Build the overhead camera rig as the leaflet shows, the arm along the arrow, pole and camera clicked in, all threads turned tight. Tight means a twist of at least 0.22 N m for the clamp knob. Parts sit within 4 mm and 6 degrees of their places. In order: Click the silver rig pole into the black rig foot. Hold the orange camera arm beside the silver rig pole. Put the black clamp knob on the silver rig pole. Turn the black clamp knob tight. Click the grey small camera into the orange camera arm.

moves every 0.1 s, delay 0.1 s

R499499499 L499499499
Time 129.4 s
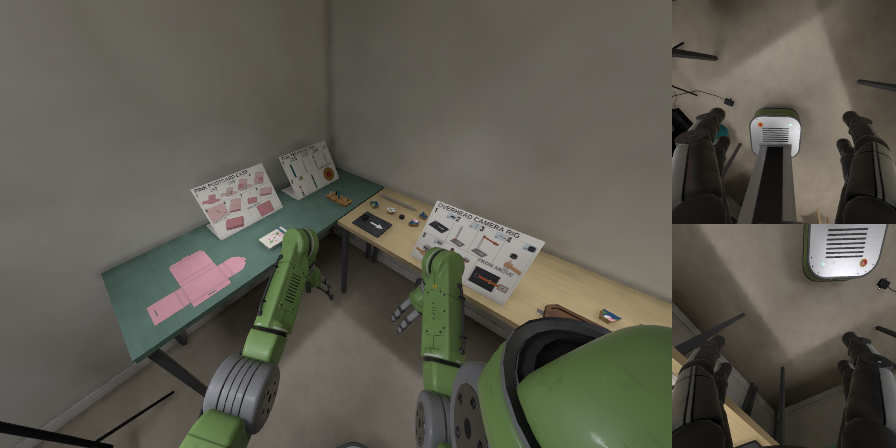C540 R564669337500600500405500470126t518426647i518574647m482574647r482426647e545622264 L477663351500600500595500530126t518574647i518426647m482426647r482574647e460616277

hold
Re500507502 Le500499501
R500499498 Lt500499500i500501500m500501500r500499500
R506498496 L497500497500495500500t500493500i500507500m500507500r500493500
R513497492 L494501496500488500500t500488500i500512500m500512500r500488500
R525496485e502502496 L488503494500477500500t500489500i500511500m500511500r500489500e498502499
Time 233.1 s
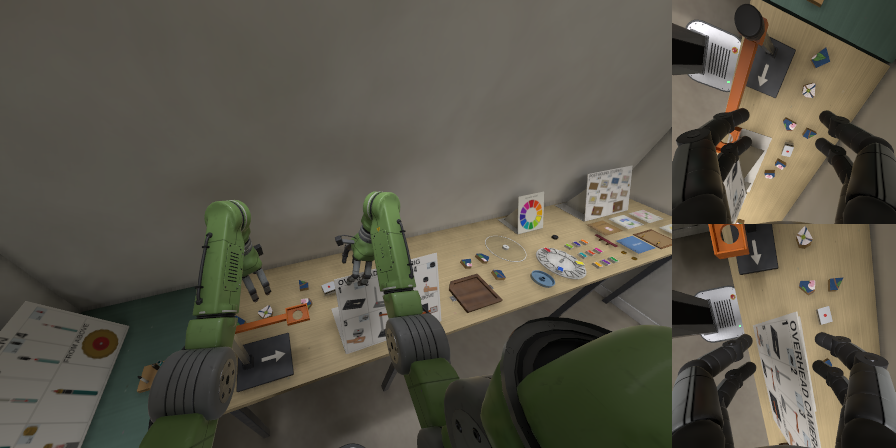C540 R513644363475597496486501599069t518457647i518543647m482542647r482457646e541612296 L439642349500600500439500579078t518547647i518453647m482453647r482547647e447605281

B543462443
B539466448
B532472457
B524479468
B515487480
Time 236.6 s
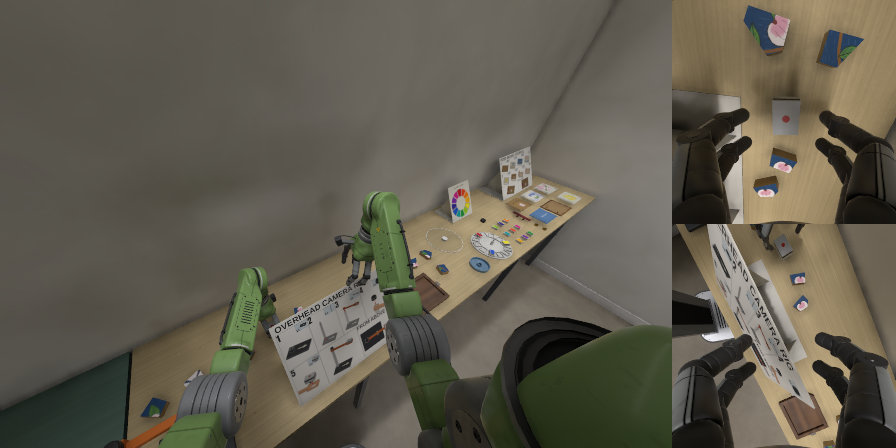C540 R512644363474597496486500599069t518457647i518543647m482542647r482457646e537612294 L437704351500600500439500579078t518547647i518453647m482453647r482547647e444629275

hold
hold
L500499500
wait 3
L501506501t500497500i500504500m500504500r500496500
L501514502t500491500i500509500m500509500r500491500
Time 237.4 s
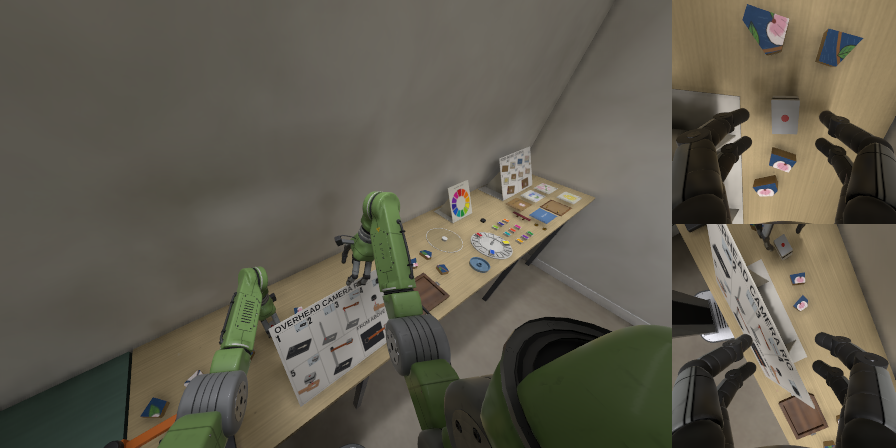C540 R512644363474597496486500599069t518457647i518543647m482542647r482457646e537612294 L437704352500600500439500579078t518547647i518453647m482453647r482547647e444629276

L501522502t500498500i500504500m500504500r500496500
L501526502t500493499i500510499m500510499r500490499
L501522501t500497500i500503500m500503500r500497500
L500514499i500504500m500504500r500496500
L500505498t500492500i500511499m500511499r500489499
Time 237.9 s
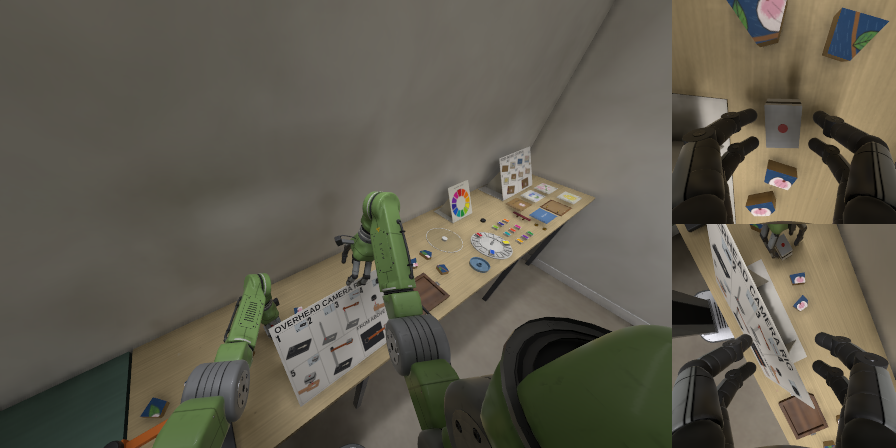C540 R512644363474597496486500599069t518457647i518543647m482542647r482457646e537612294 L438715353500600499439501579060t518539646i518463646m482463646r482537646e444628280

L500501498t500498500i500503500m500503500r500497500
Li500498500m500498500r500502500
Lt500503500
hold
hold
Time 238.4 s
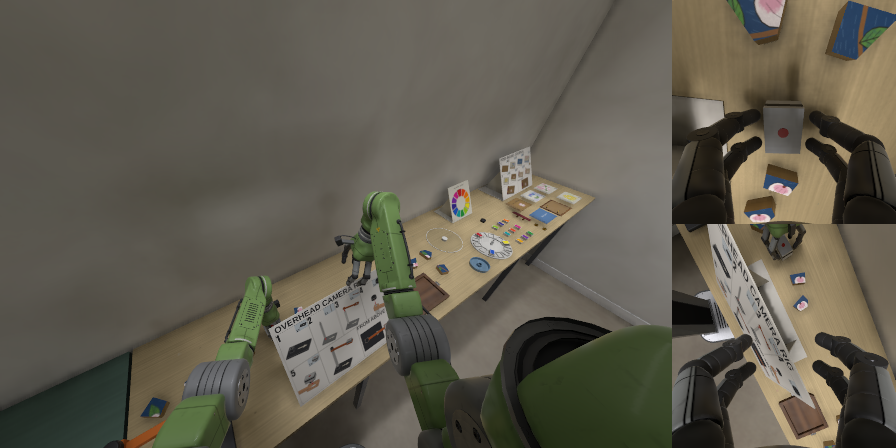C540 R512644363474597496486500599069t518457647i518543647m482542647r482457646e537612294 L438716353500600500439500579056t518536646i518464646m482464646r482536646e444628280

Lt500497500i500503500m500503500r500497500
L500500498500499501500t500495500i500505500m500505500r500495500
hold
L500499498500500500500t500495500i500505500m500505500r500495500
Lt500495500i500505500m500505500r500495500
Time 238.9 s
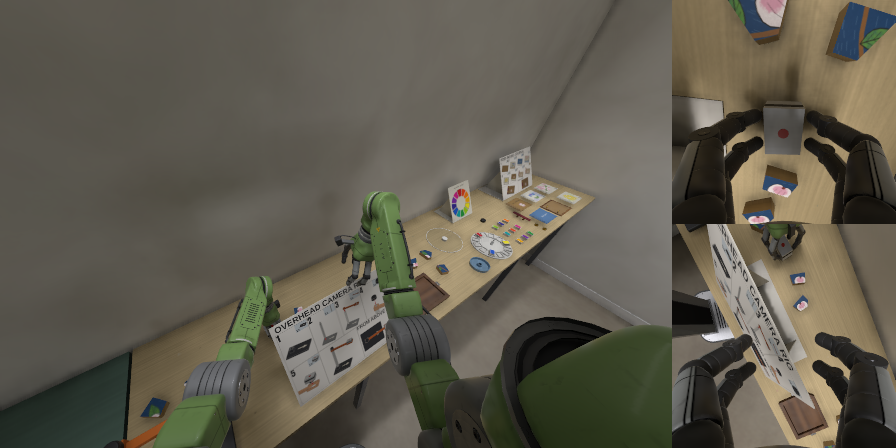C540 R512644363474597496486500599069t518457647i518543647m482542647r482457646e537612294 L438717353499600500439500579048t518532646i518468646m482468646r482532646e444628280

Li500505500m500505500r500495500
Lt500495500i500505500m500505500r500495500
Lt500496500i500505500m500505500r500495500
Lt500495499i500509498m500509498r500492498
Lt500482494i500528490m500528490r500473490
Lt500469486i500543478m500543478r500458478
Lt500466484i500546474m500546474r500454474
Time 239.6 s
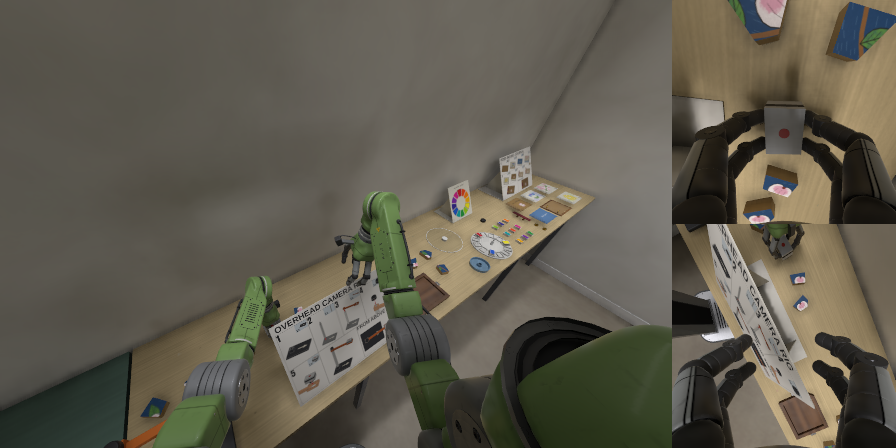C540 R512644363474597496486500599069t518457647i518543647m482542647r482457646e537612294 L438717353500600500439500579036t518526646i518474646m482474646r482526646e444628280

hold
L500495499r500455475
L500489499
L500480498
L500470498500501500500
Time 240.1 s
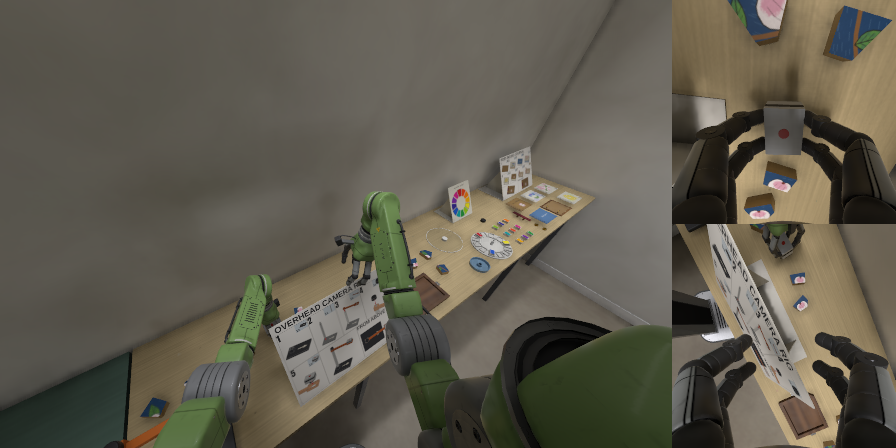C540 R512644363474597496486500599069t518457647i518543647m482542647r482457646e537612294 L438712353500600500439500579035t518525646i518474646m482474646r482525646e444629278

L499459498500503500500
L499452497500505500500
L498448495499506500500
L497448494499506500500
L497448494499506500500
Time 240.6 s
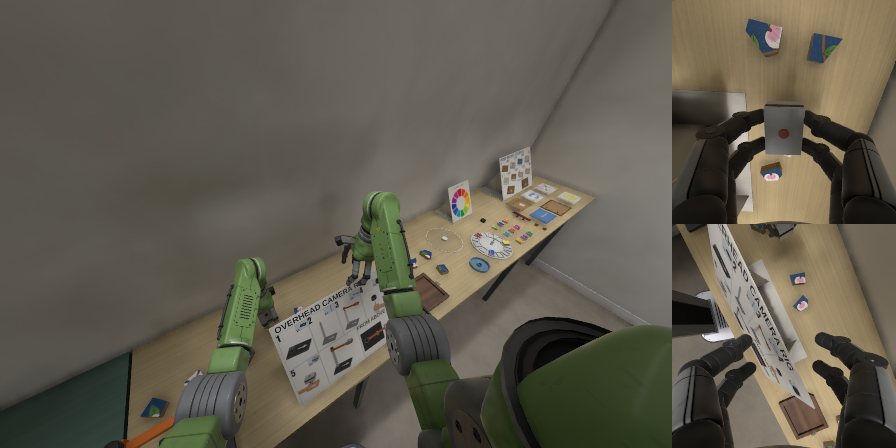C540 R512644363474597496486500599069t518457647i518543647m482542647r482457646e537612294 L437687352499600501446499584035t518525646i518474646m482474646r482525646e444627274

L497448492499506500500
L496448491499506500500
L495449490499506499500
L495448490499507499500
L495449490498507500500
